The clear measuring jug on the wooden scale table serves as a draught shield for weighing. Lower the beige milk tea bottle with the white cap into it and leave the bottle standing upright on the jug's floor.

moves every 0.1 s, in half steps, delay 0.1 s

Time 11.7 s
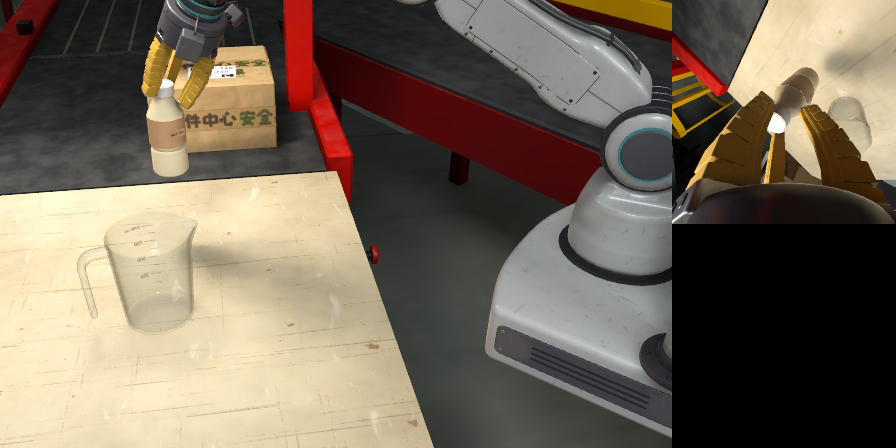C533 R437602495458589517583545467037e525546460

R492484397500482500500
R491496395500482500500
R490502398500482500500
R491502404501482502500
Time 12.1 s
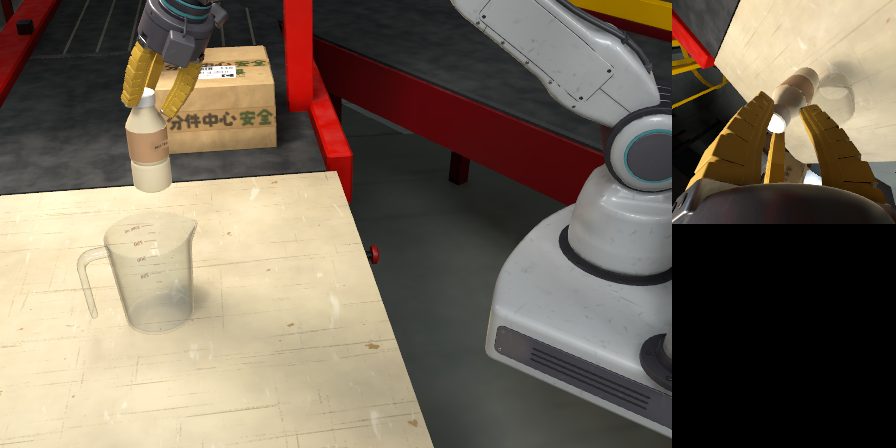C533 R435598473457589511587545478037e526540450

R494500419500486500500
R496498437498490501500
R498498463500494500500
R501498487
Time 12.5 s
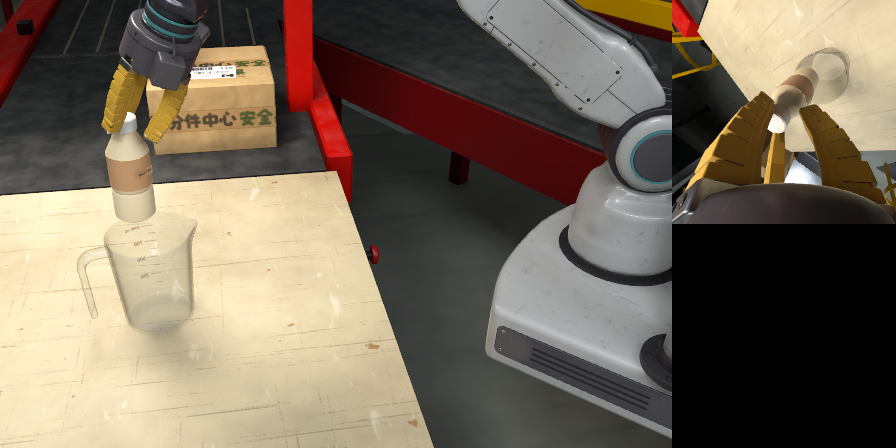C533 R433599456455589506588545487037e526538443

hold
hold
R501526502499500498500
R501554502498500494500
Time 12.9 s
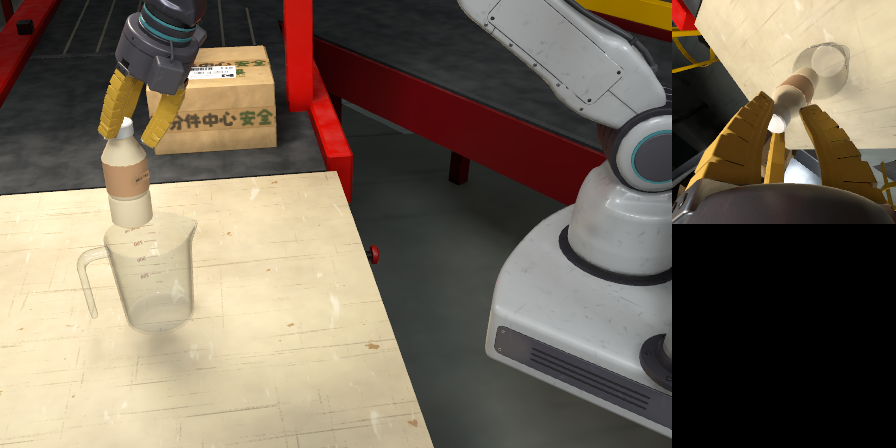C533 R433599454455589506589545488037e526538442

R501574502498500494500
R501576502500500496500
R503582501
R503582501
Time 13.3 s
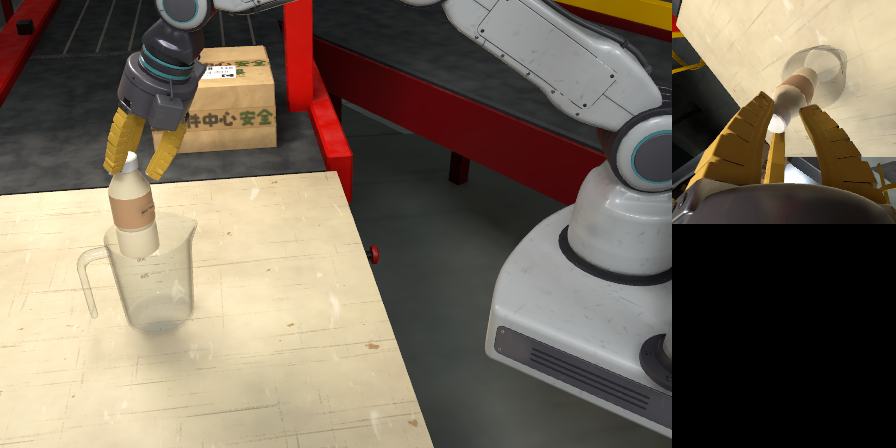C533 R432613454459591505590541488037e522543443

R503578501
R504572502
R504560502
R504544502
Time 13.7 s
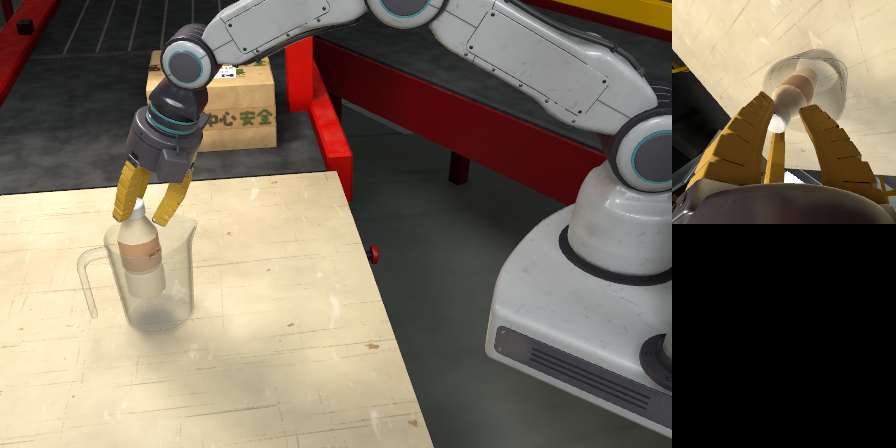C533 R432631454460591505590541488037e518549443

R503530501
R503524501
R503512501
hold
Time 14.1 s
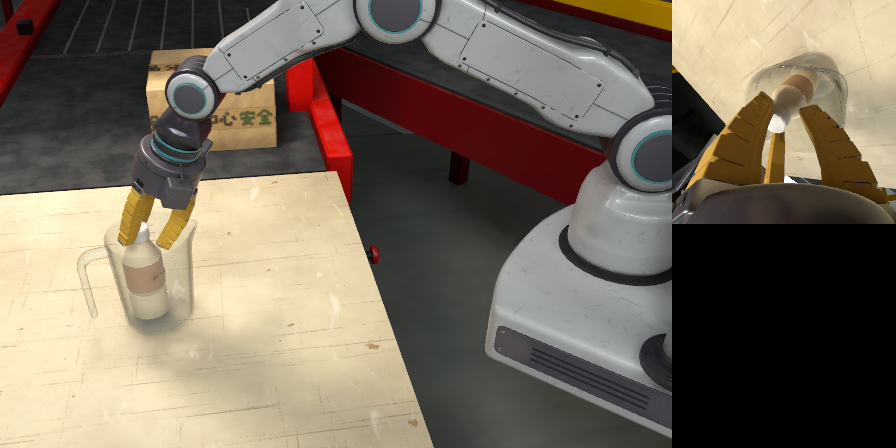C533 R433639454460591505590541488037e516553443

R503502501500500500500
R501502502
R501498502500500500500
hold
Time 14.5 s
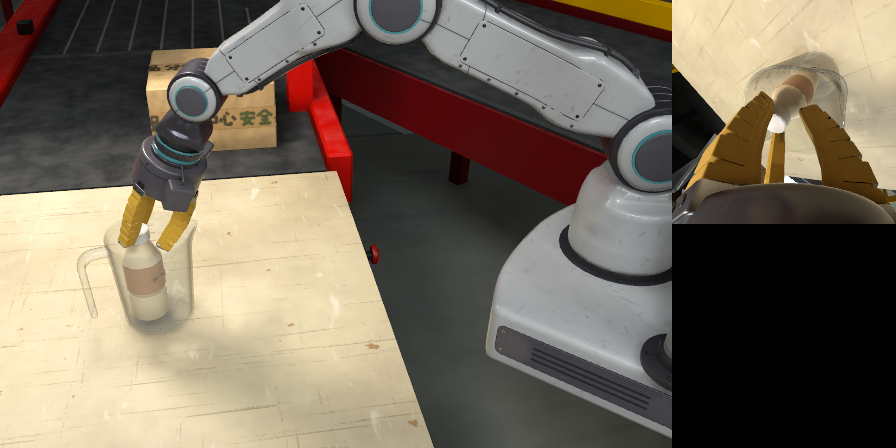C533 R433639454459591505590541488037e516553443

hold
hold
hold
hold
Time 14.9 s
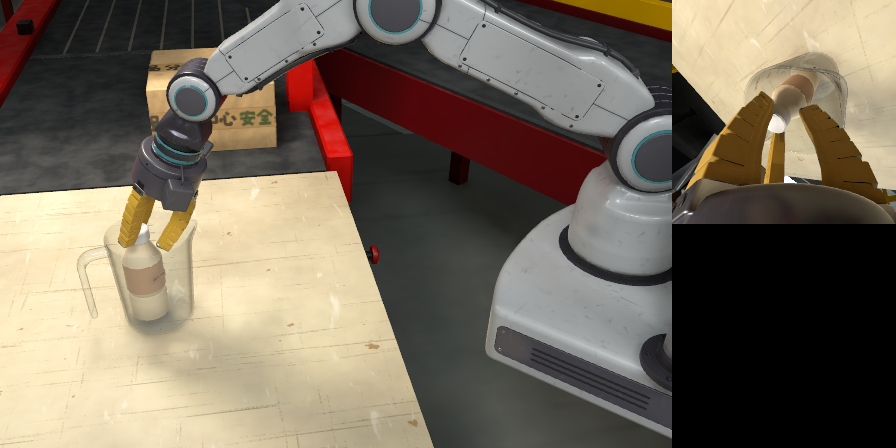C533 R433639454459591505590541488037e516553443

hold
hold
R503498501500500500510
hold
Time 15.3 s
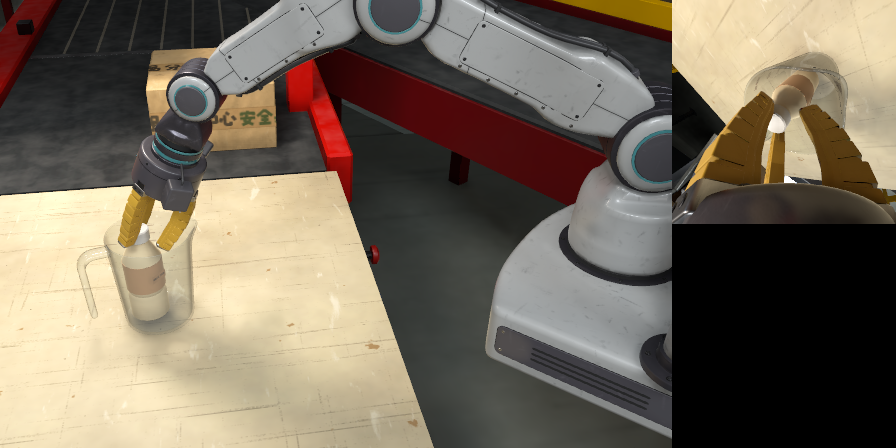C533 R433639454459591505590541488037e516553443

R501498502
hold
hold
hold
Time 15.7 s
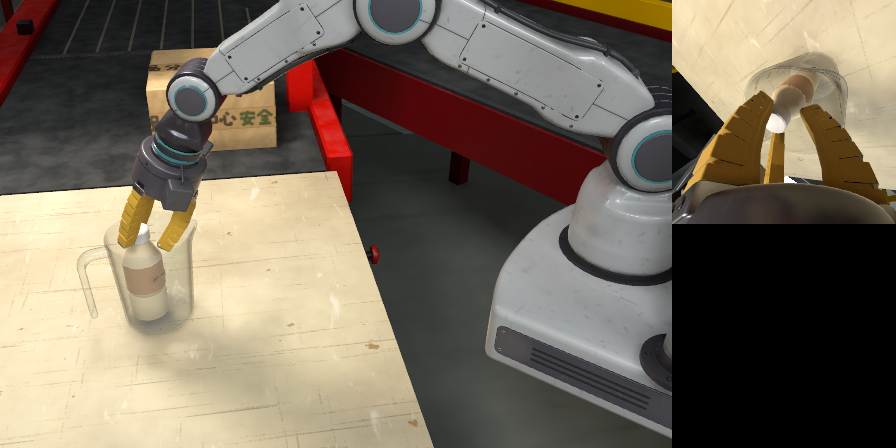C533 R433639454459591505590541488042e516553443

hold
hold
hold
R501496502
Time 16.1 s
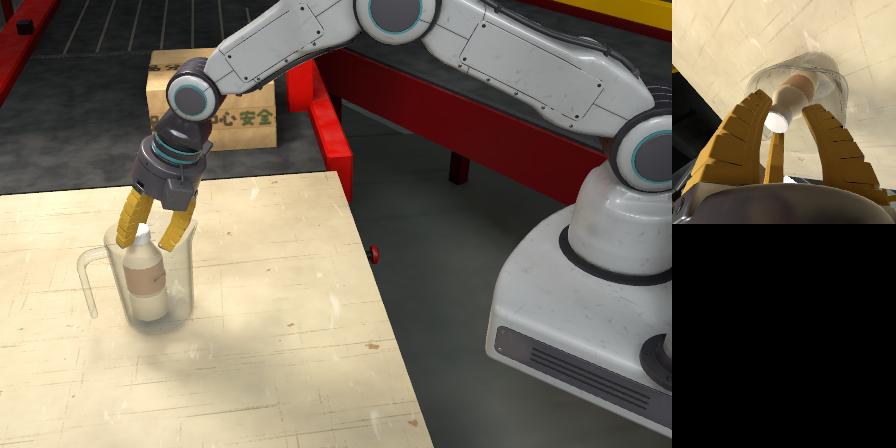C533 R433639454459591505590541488045e516553443

R501488502
R502470503
R504454502
R507440500
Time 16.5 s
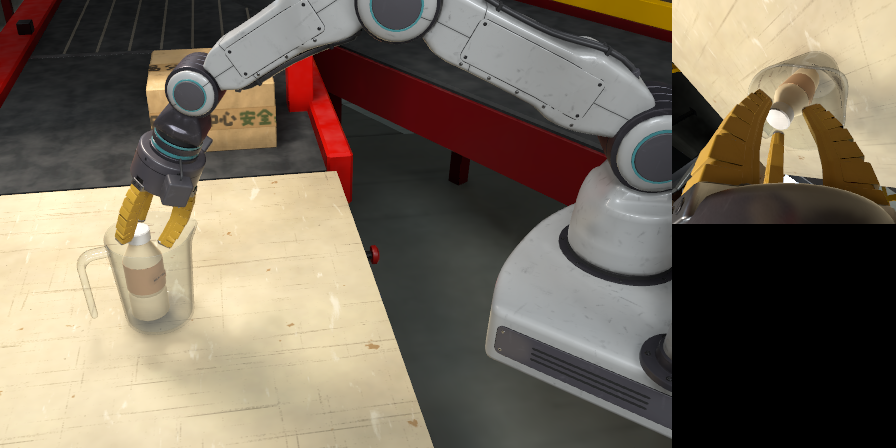C533 R432637454459591505590541488045e517552443

R512432500499500498500
R525426498500500496500
R539424499498500494500
R547426496498500494500
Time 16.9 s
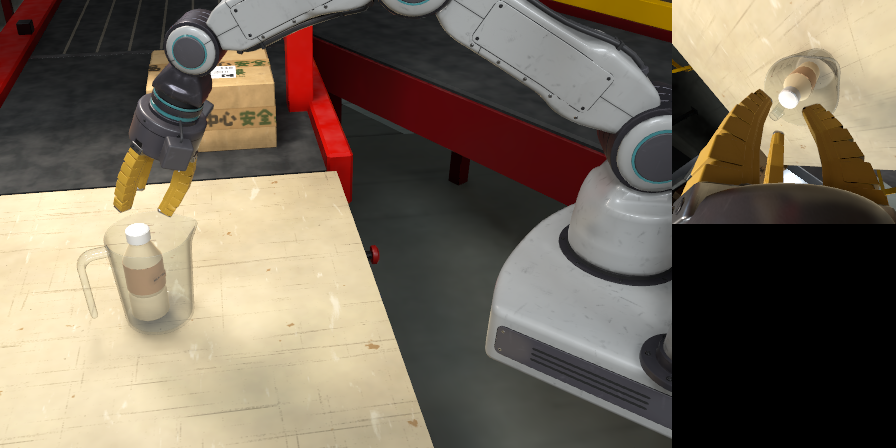C533 R435623453460592505591540488045e522544443

R546432497498500494500
R531454497498500494500
R514480500
hold
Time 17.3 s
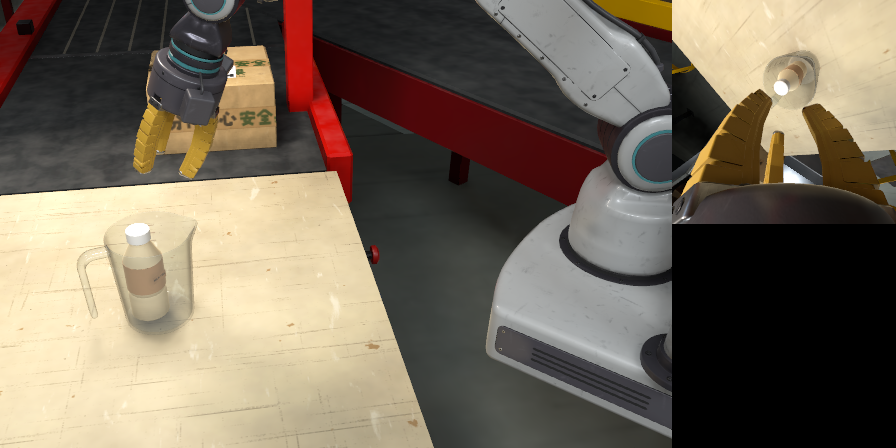C533 R444609452464593505592537487045e529534442

hold
hold
hold
hold
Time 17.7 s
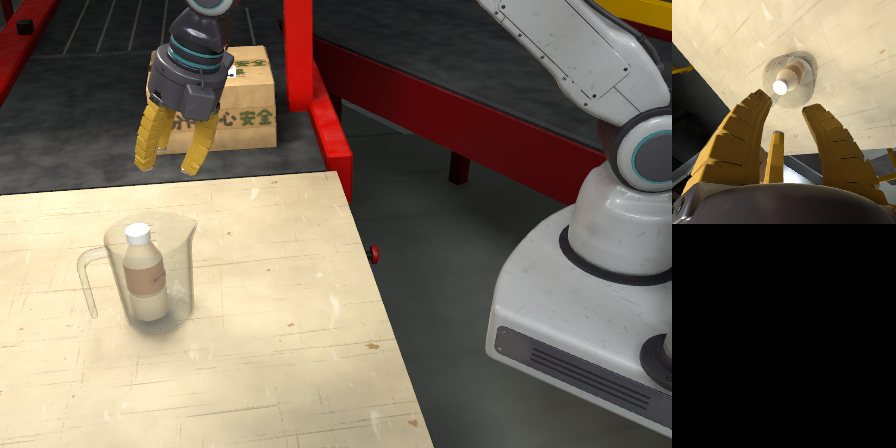C533 R444609452465593505593536487045e529534442

hold
hold
hold
hold
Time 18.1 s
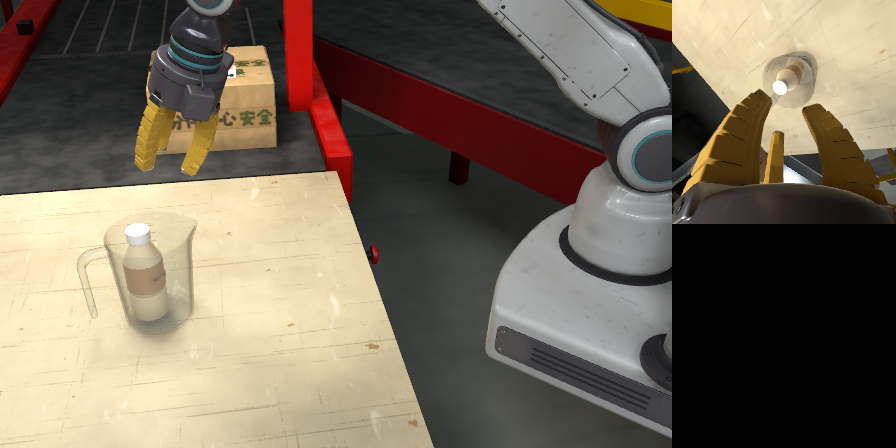C533 R444609452465593505593536487045e529534442

hold
hold
hold
hold
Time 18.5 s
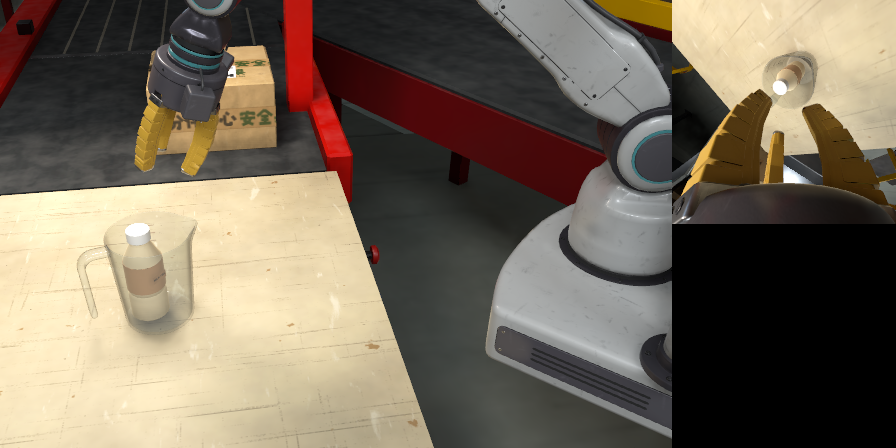C533 R444609452465593505593536487045e529534442

hold
hold
hold
hold
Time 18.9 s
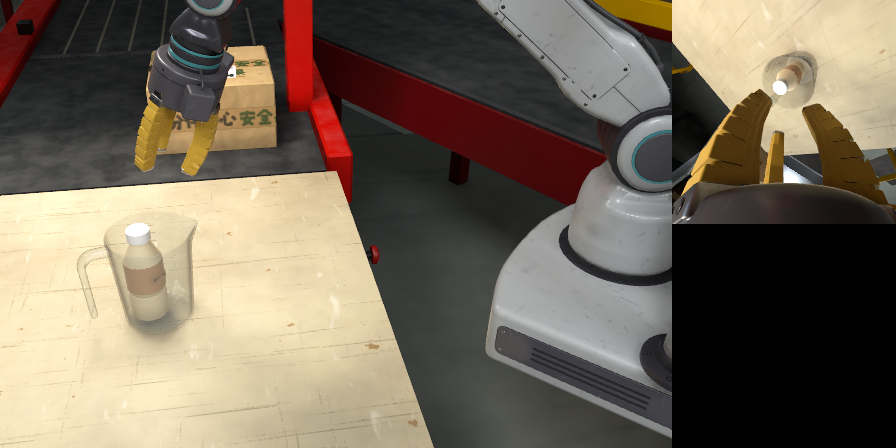C533 R444609452465593505593536487045e529534442

done
